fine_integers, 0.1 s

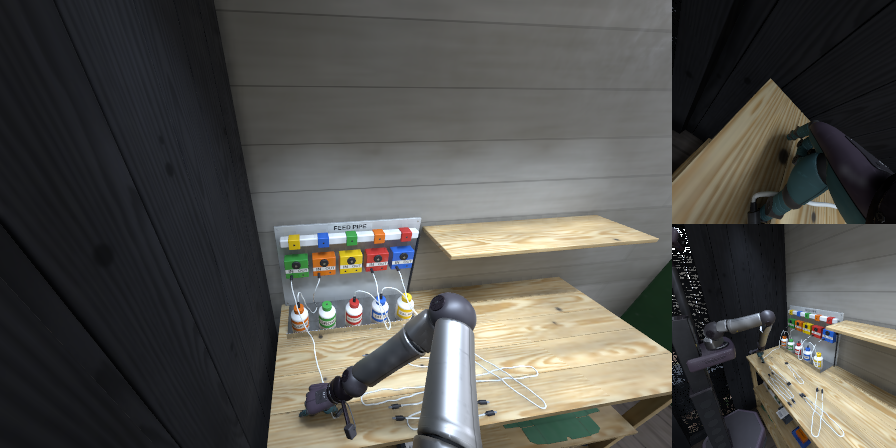R 404 153 12, 17 0 -98, 1 100 0, 71, tips 15 -12 123, 15 105 124, 6 43 75, -10 40 66, -22 39 59. Base. Camera 33 141 929, 87 -11 -47, -13 -99 0
40402,15332,1221,151,29669,-34,7142,1453,-1214,12289,1482,10526,12377,645,4331,7452,-998,4046,6588,-2162,3893,5946,0,0,0

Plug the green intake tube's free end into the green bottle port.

40153,15282,1169,143,29675,-42,7090,1473,-1204,12294,1488,10518,12381,646,4334,7434,-1008,4055,6502,-2141,3886,5943,-6,-1,-5
